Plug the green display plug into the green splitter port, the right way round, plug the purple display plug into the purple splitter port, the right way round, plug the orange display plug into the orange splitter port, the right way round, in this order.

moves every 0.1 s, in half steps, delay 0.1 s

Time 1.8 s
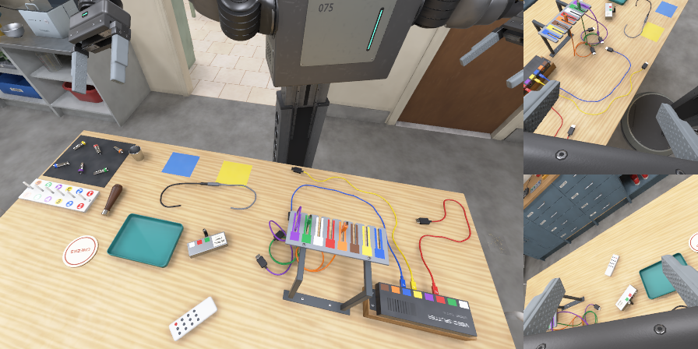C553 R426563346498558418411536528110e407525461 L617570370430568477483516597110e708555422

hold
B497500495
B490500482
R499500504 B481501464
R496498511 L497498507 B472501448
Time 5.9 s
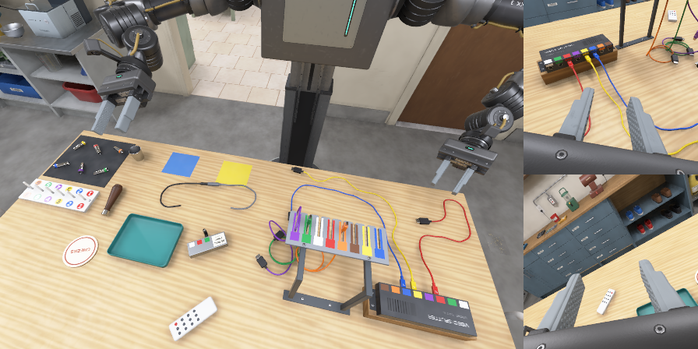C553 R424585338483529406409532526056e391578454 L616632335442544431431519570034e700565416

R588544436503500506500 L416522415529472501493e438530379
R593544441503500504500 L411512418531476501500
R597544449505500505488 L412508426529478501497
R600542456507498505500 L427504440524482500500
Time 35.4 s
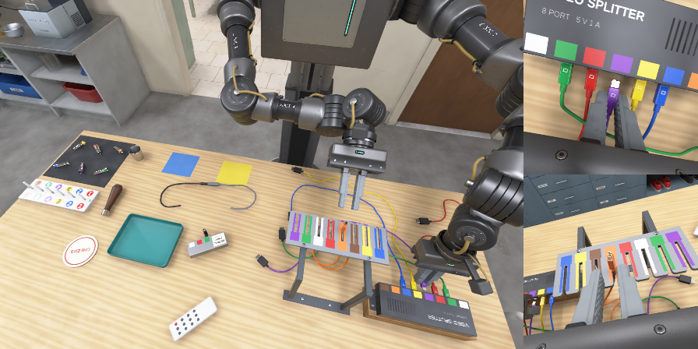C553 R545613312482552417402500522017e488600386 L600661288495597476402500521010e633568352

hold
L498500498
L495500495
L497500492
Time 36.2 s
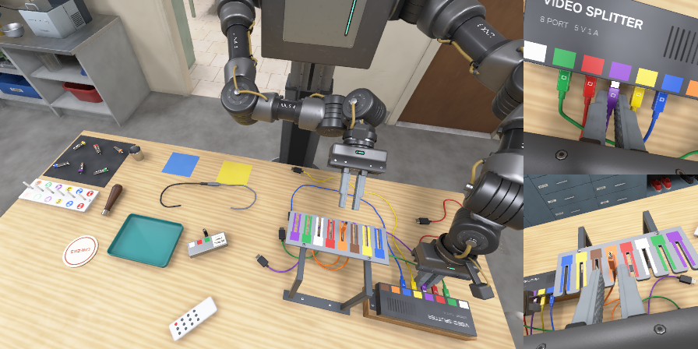C553 R545613312482552417402500522017e487600386 L599662286495597476402500521010e631569351

L495498485
L494498479498500500500
L494498475
hold
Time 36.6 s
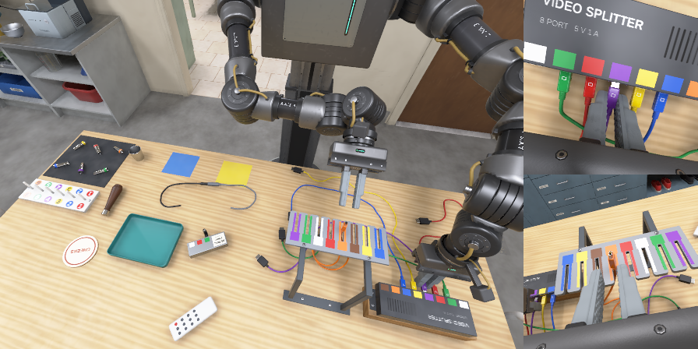C553 R546612313482552416402500521017e488600386 L599661286495598479402500521010e628569351

L495500472
R497504492 L493500471
L493500473
L494500479
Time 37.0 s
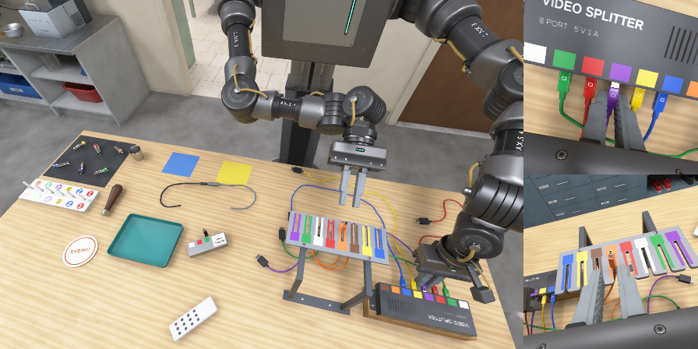C553 R546612314482552416402500521017e488600386 L599661286495598479402500521010e626570351

L495500485
R501506492 L498500488
L496500490
L496500490
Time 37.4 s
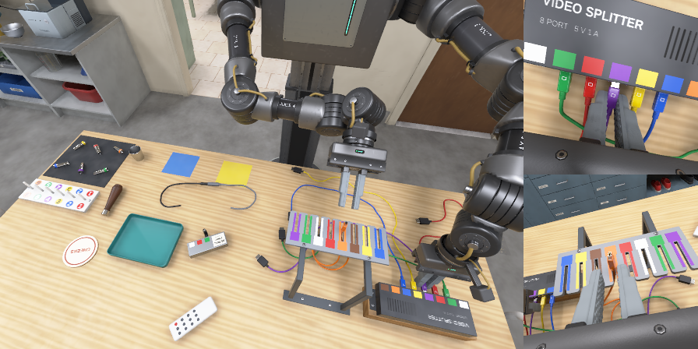C553 R545613313482552417402500522017e487600386 L599661286495597478402500521010e628569351

hold
hold
L498498498
L499498504
L499498506
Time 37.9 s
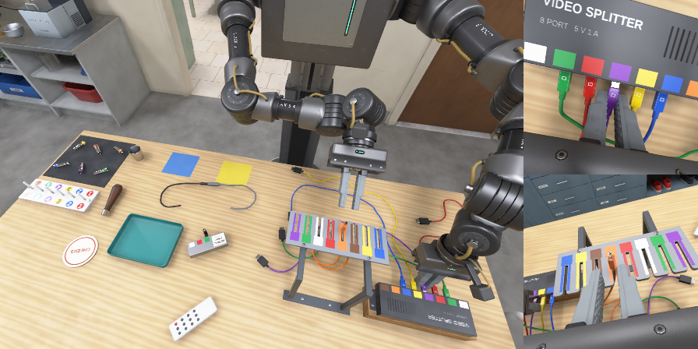C553 R545613312482552417402500522017e487600386 L599661286495597477402500521010e629569351

L501498504
hold
L500496498
L497498492
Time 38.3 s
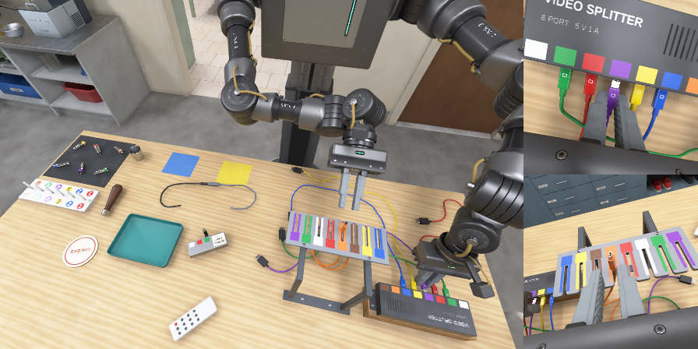C553 R545613312482552417402500522017e488600386 L600661286495597476402500521010e631568351

L496500489
L496500487
L495498485
L495498483
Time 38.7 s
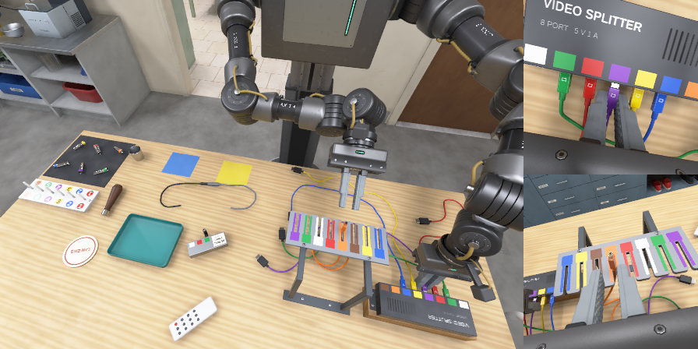C553 R545613313482552417402500522017e488600386 L599661285495597477402500521010e629569351

L496500478
L496500478
hold
hold
